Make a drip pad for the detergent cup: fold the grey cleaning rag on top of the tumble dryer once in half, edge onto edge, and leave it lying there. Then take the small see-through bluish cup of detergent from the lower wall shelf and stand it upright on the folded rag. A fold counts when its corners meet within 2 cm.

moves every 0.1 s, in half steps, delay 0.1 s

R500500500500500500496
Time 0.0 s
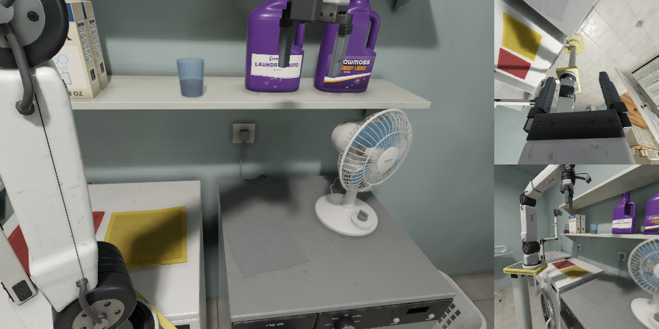C530 R521515352500600500580500439068

R503514508500496500500
R504538518500490500494
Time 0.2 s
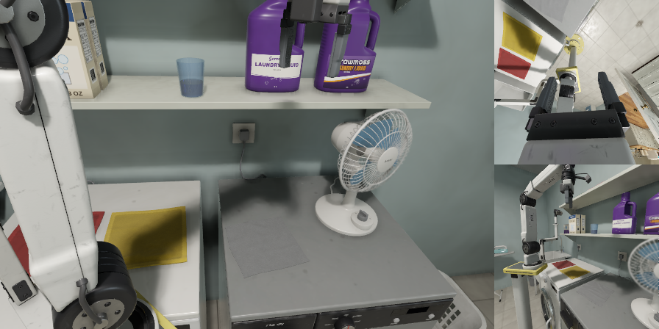C530 R521515352500600500580500439065

R507564532500482500500
R510582541500476500495
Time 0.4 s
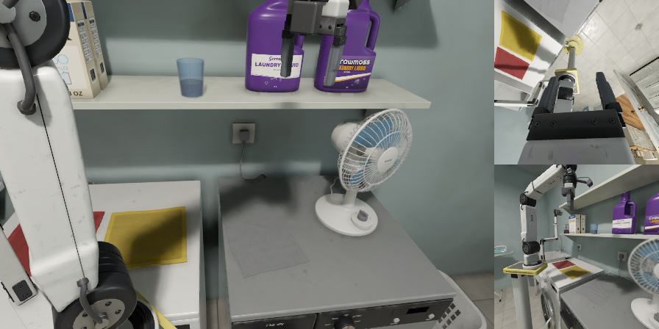C530 R521520355500600500582500443059

R512594547501474502500
R511598549501474502495
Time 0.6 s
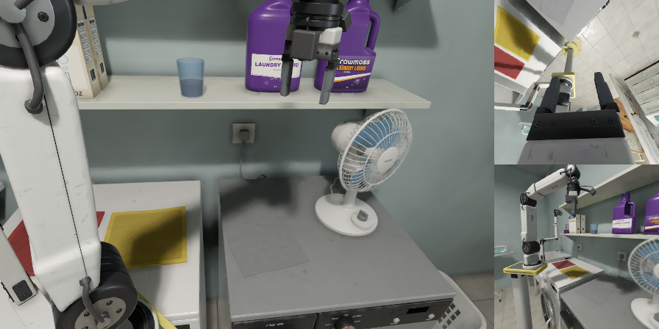C530 R523530359500600500587500451054

R511596549500474500500
R512596551500474500496
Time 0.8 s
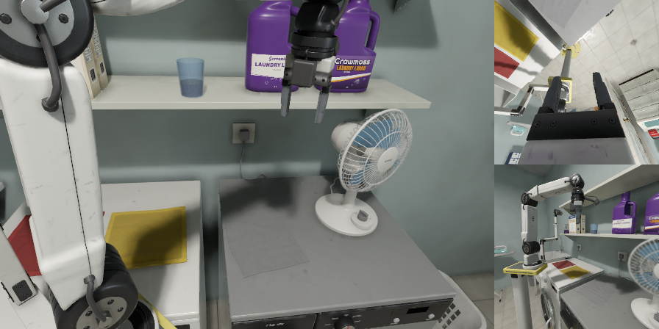C530 R524540365499600500592501460049

R512596551500476500500
R512596551501476502496
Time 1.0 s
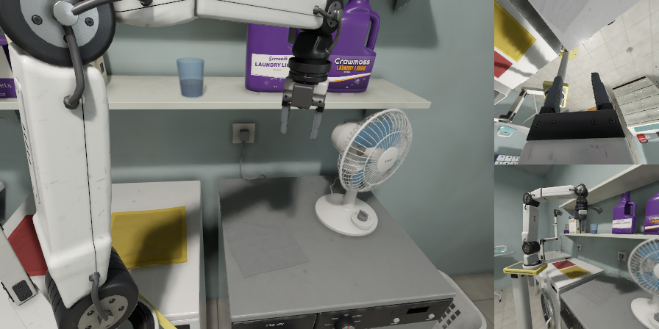C530 R525547369499600500594500467045

R510594554501476502500
R510594554502478499497
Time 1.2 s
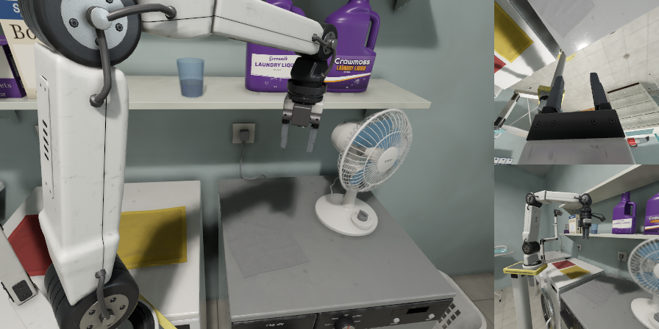C530 R526560375499600500597501477041

R510594554502478499500
R511592555500478500497
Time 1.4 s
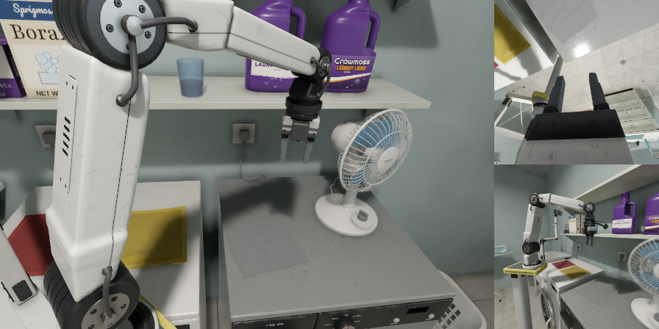C530 R527568380499600500599501483038

R511592555500480500500
R511592555500480500500
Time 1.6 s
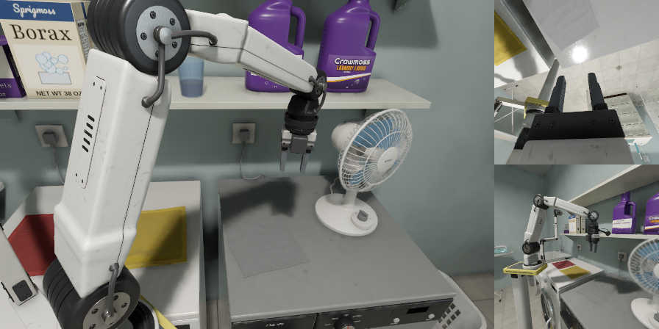C530 R528578386498600500600502491035

R509592556501480502500
R510592558501482502497
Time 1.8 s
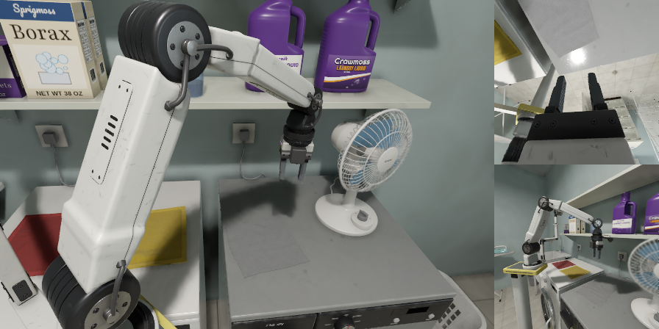C530 R530590393498600499600502500035

R510592558502482499500
R509590561502482499500
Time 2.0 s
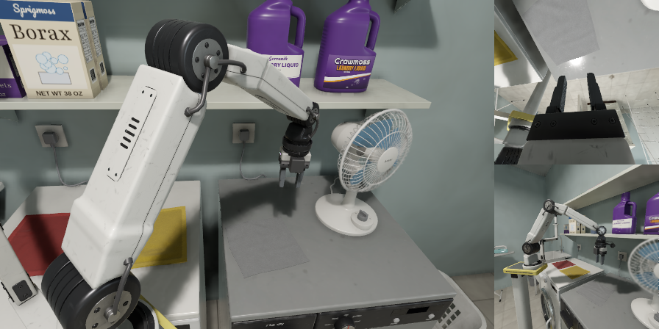C530 R530597397498600499600503505032

R509590561500484500500
R509590561500484500500
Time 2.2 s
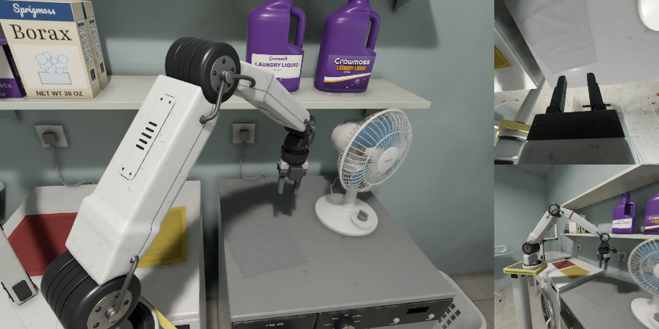C530 R532609405498600500599502513032

R509590561500484500500
R509588561500484500500
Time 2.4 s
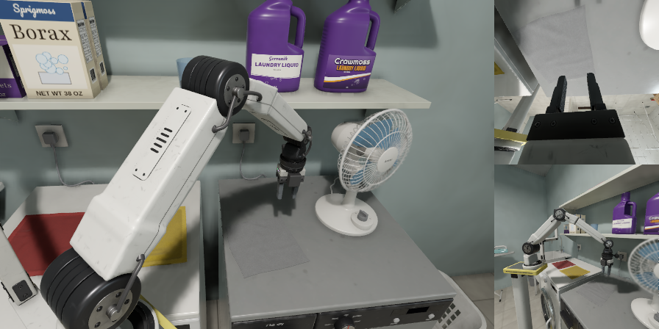C530 R533619412498600499598502519032

R509588562502486499500
R509588562502486499500
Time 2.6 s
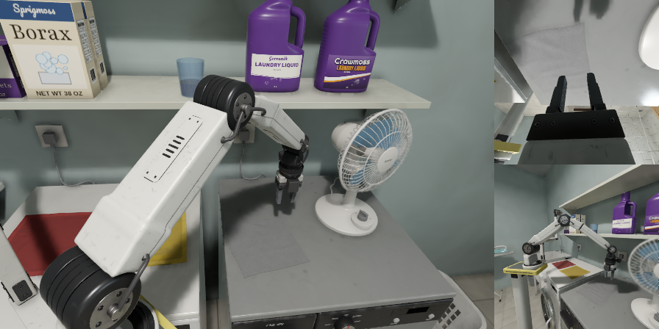C530 R533628418498600499597503525032

R507576555500488500500
R504560541500492500500
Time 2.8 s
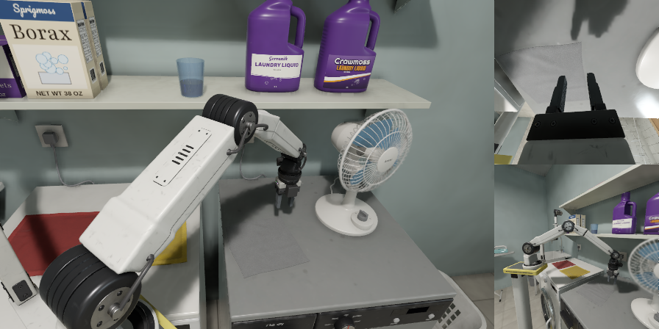C530 R534637425498600499596503529032

R504536524500496500500
R502516512
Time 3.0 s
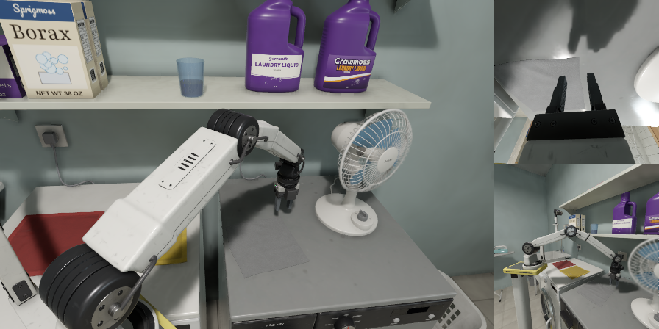C530 R535643428498600499595503532032

hold
hold
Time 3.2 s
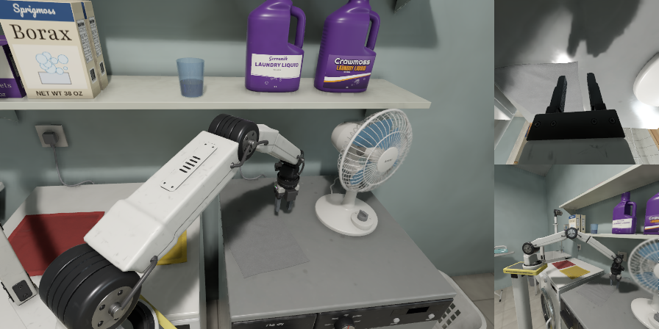C530 R535644429498600499595503532032

R499500498
R501516497
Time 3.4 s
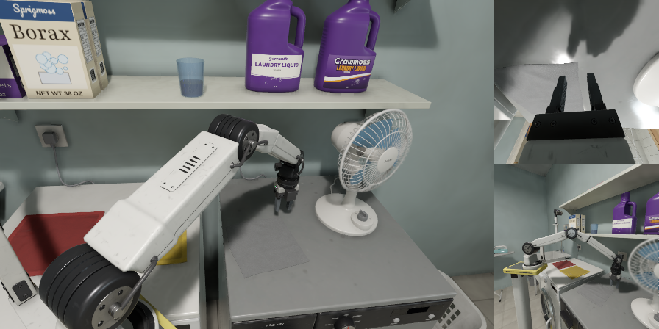C530 R535644429498600499595503532032

R502530495502498499500
R502536495
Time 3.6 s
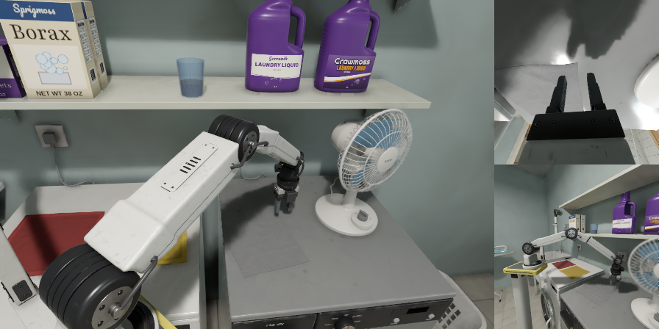C530 R535646429498600499595503532032

R501530497
R500528500
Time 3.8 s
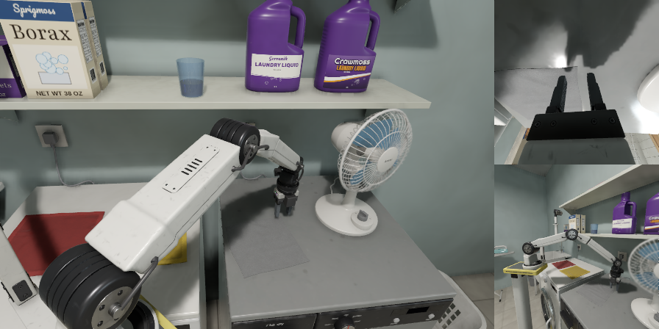C530 R535649429498600499594502533032

R500522500500500500497
R500514500
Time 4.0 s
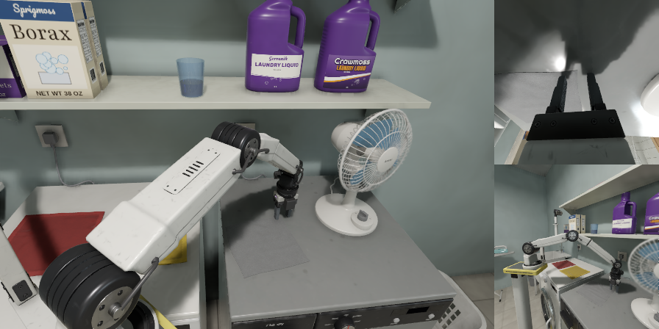C530 R535652429498600499594502533032

R498506501500500500492
R497504499
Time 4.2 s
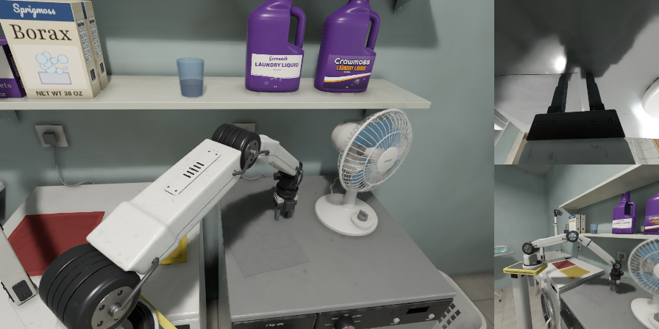C530 R535653429498600500594502533022

R497504497500500500493
R495504498
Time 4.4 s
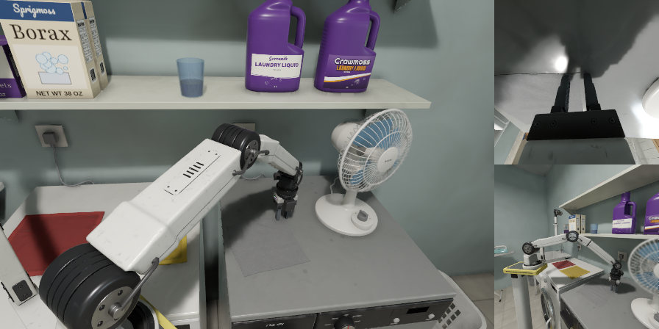C530 R535653429498600499594502533016

R496504499500500500493
R495504498
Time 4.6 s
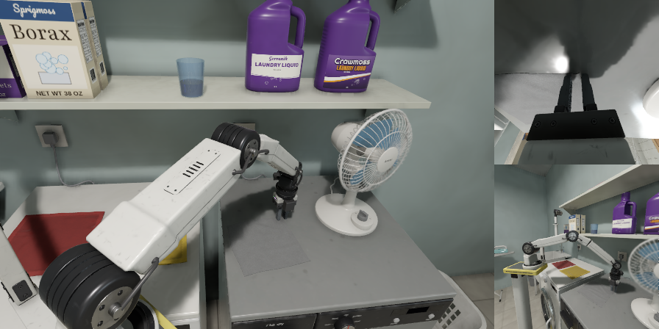C530 R535653428498600500594502533015

hold
R495504498
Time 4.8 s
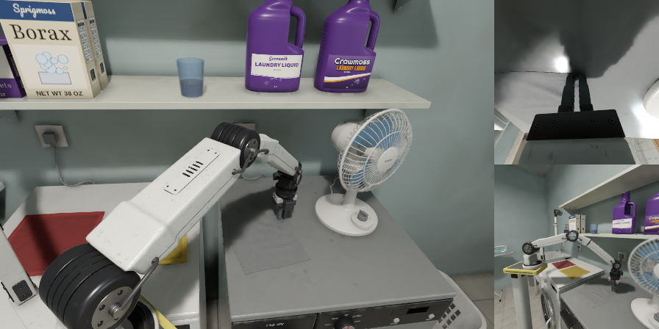C530 R535653428498600500594502533007

hold
R497504497498500501495
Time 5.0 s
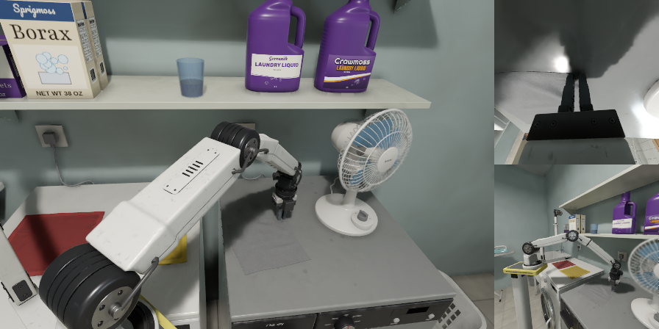C530 R534653428498600500594502533007

hold
hold
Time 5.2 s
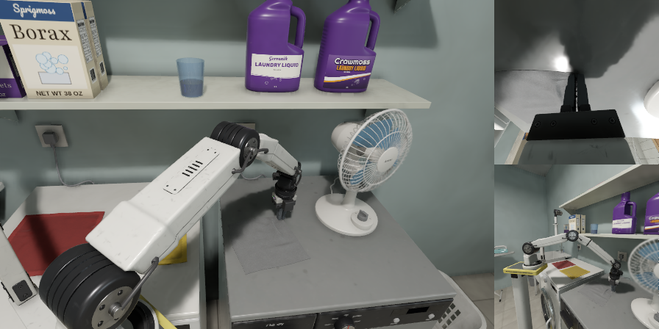C530 R534653428498600499594502533002

hold
R495490487500502500500
R493472473
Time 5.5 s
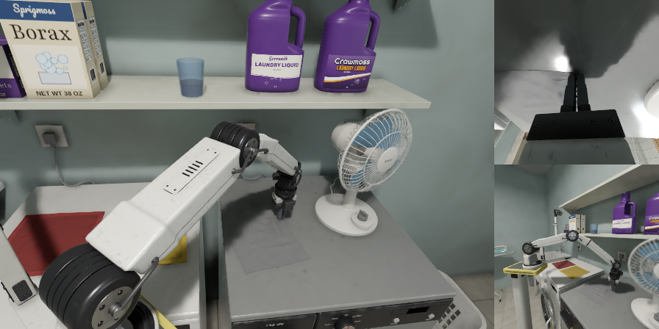C530 R534653428498600499594502533002

R492458458500502500500
R484456444
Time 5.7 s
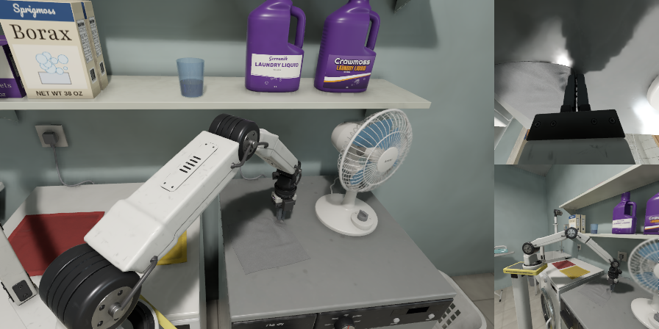C530 R533649425498600500595502532002

R466466434
R446478430
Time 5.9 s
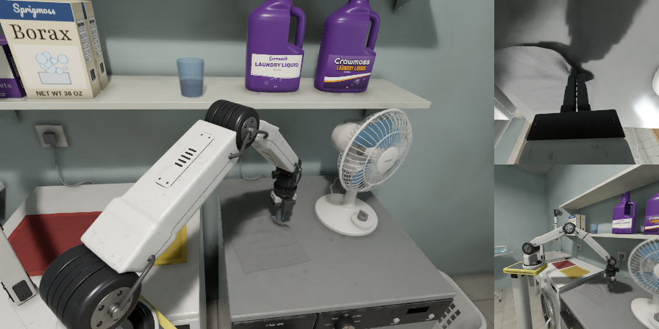C530 R531645418498600500595502532002

R427490439
R415496451
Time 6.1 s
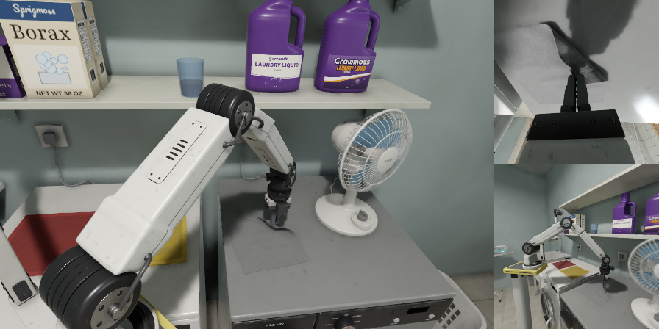C530 R525643411498600500595502532002

R408500469
R405500483
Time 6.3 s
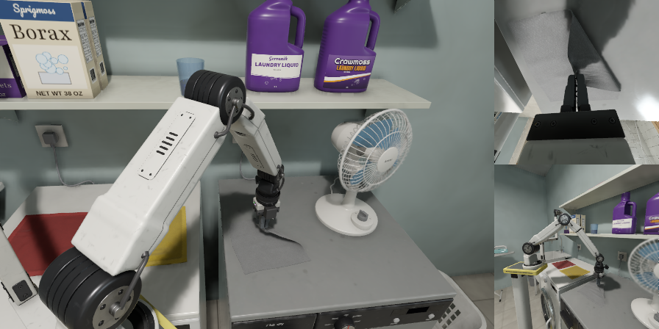C530 R515643407498600499595502532002

R408504498
R419510510
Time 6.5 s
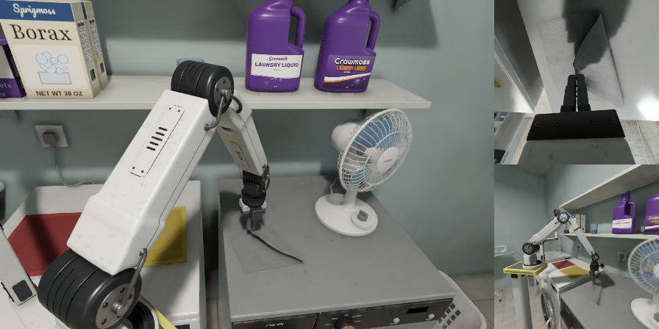C530 R505643405498600499595502532002

R444522526
R467532539
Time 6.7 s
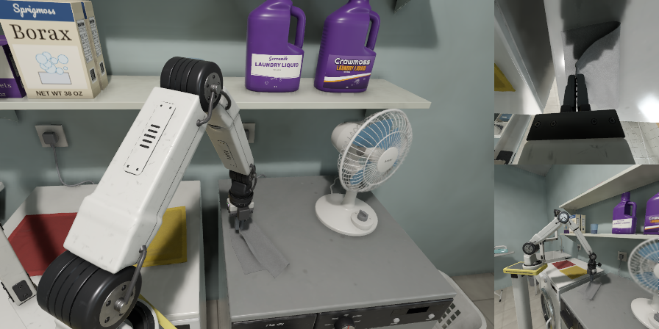C530 R499644406498600499595502532002

R483534542
R487528536
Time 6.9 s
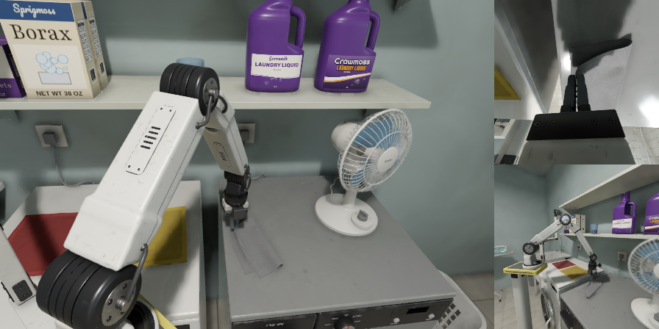C530 R495648411498600499595502532002

R495516521
R498506507
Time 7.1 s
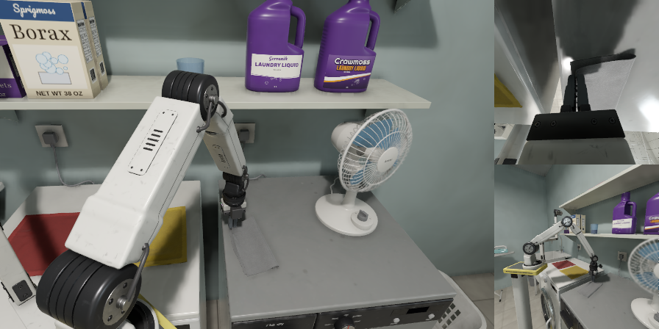C530 R494651415498600499595502532002

hold
R500500500
hold
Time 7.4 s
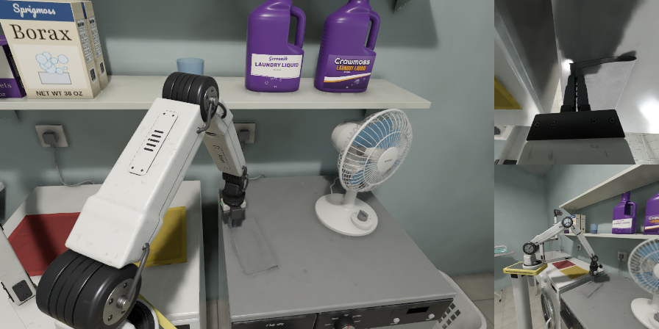C530 R494651415498600499595502532002

R500500500500500500518
hold
hold
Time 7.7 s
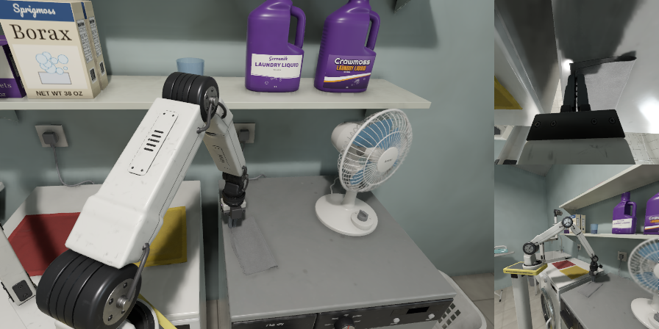C530 R494651415498600499595502532011

hold
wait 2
R476500493
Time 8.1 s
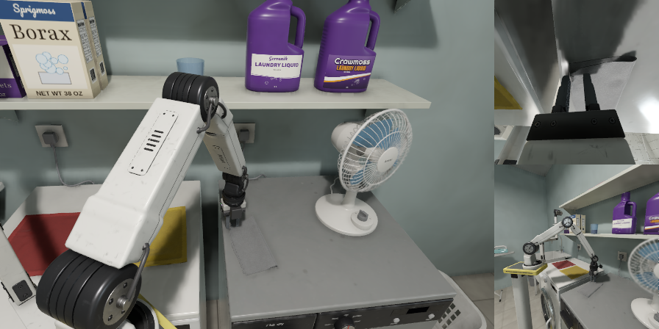C530 R494651415498600499595502532020

R457496486
R462466484
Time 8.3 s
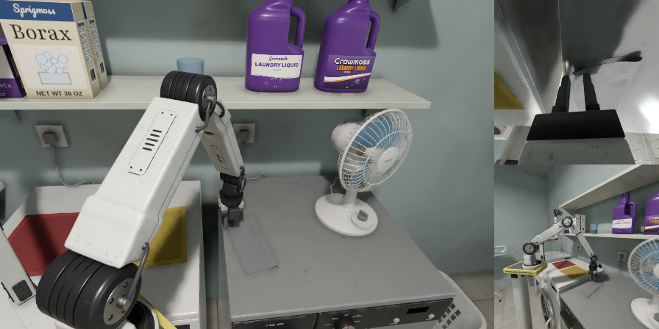C530 R491651414498600499595502532020

R482434485
R495410487503502501500
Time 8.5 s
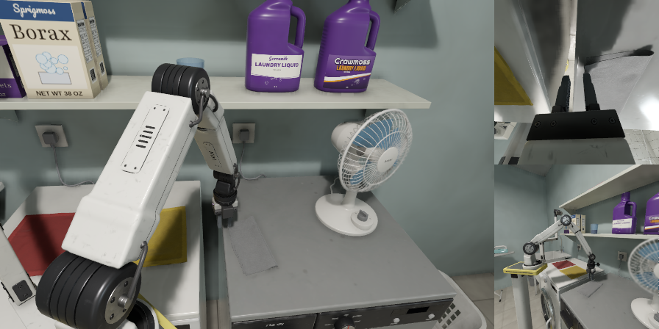C530 R487646412498600499595502532020

R500400487505502502503
R504394488508504504500
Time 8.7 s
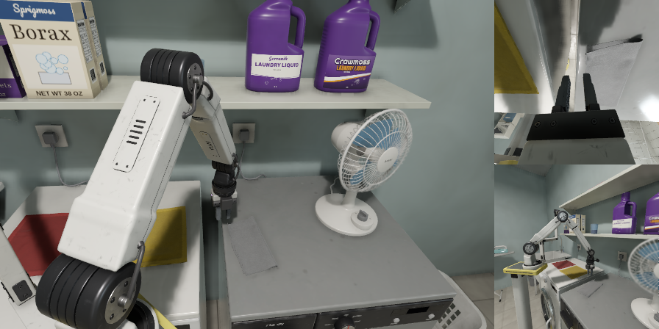C530 R487639411498600500595502531020

R504392488507504502500
R504392488507504502500
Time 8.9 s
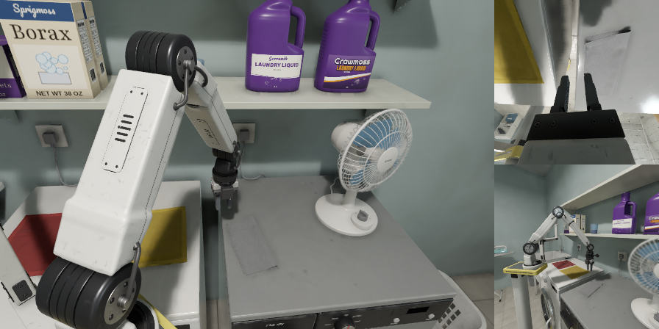C530 R487628410497600503595502530023

R506392487507502502500
R506392487508502504500
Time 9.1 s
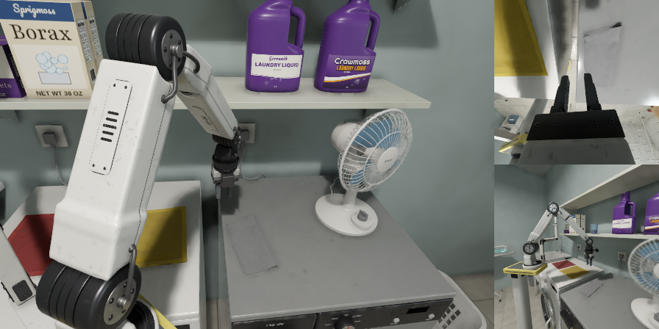C530 R488614408496600506596502529023

R504390488506502504503
R504390488507504502500
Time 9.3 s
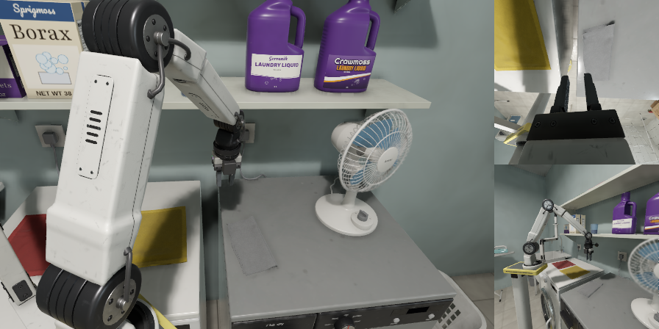C530 R488605407495600509596502528023

R502390489507504502500
R501392491508504504500
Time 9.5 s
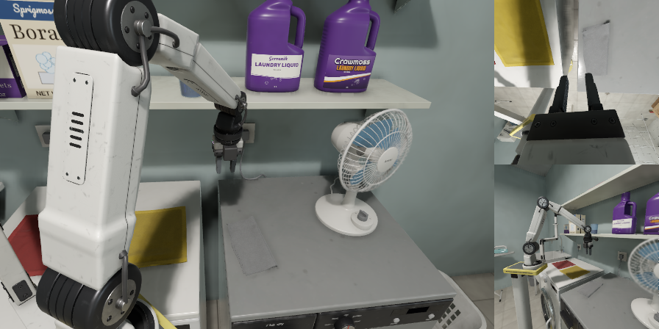C530 R489590406494599512596502527026

R501390496508504504500
R498390501510504503500
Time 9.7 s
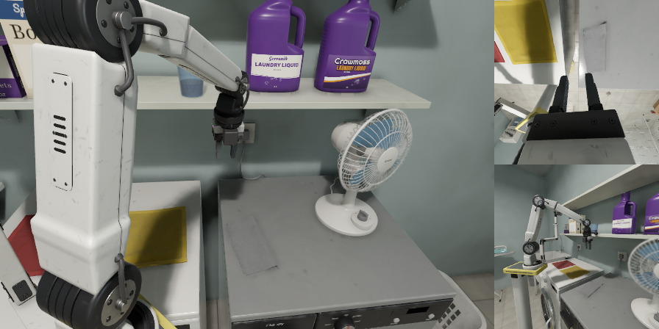C530 R489579405493599515597503525026

R495390504510504503503
R493392509510504503500
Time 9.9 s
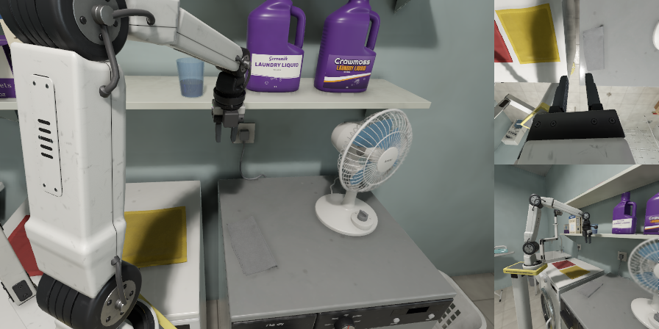C530 R489570405493598517597503524026

R491392516510504503500
R485392524510504503500
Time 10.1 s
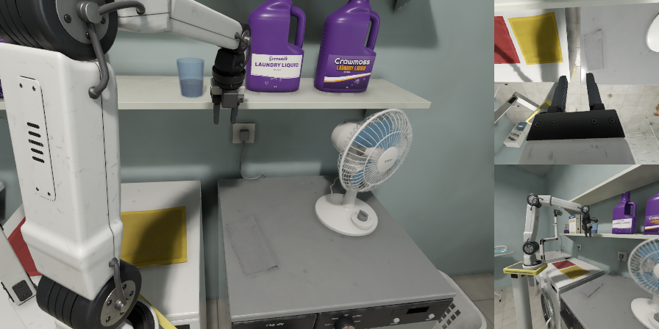C530 R488558406492597521597503523029

R481394530510504503500
R475400538512504504500
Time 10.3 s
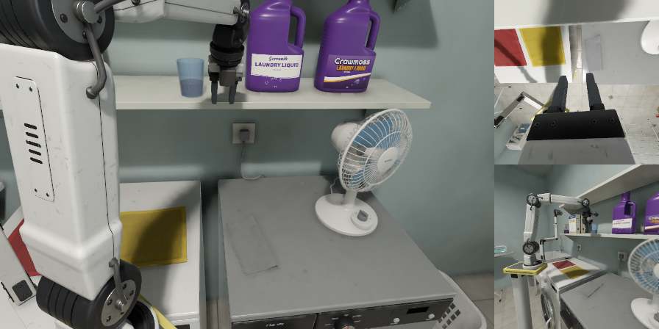C530 R487547408491597524598503522029

R470410549515506505500
R460428567519508506500
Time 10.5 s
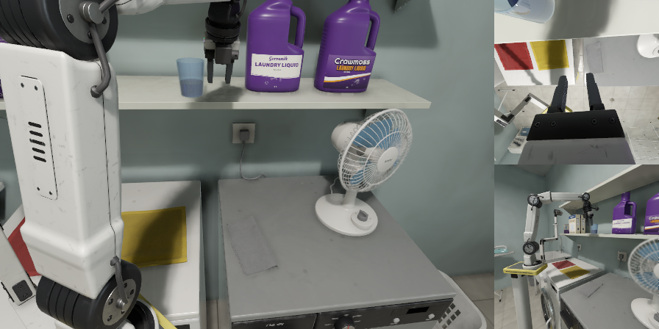C530 R483534413490595530598504520029

R451450579522508507500
R456474573519508506500
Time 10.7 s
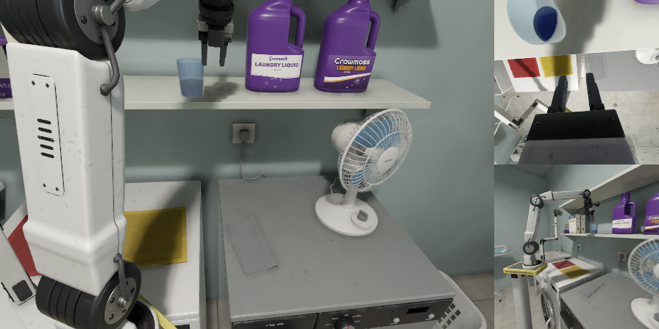C530 R479527421489592537598505517029

R467492556517506505500
R482500532510504503500
